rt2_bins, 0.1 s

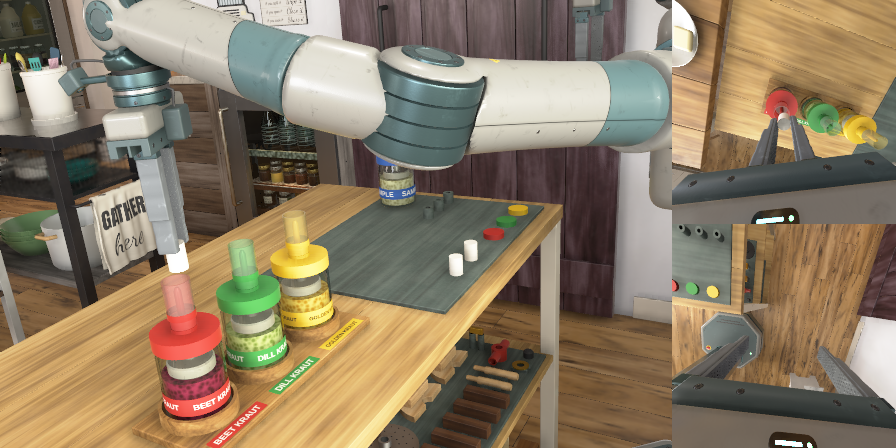R 348 -464 278, 0 0 -100, 0 -100 0, 128. L 568 671 256, 0 -2 -100, 43 -90 1, 23. Base. Camera -35 1207 532, 53 -78 -34, -84 -53 -10

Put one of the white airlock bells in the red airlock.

0 128 128 128 128 128 128 0 128 128 128 128 128 128 227 128 128 128
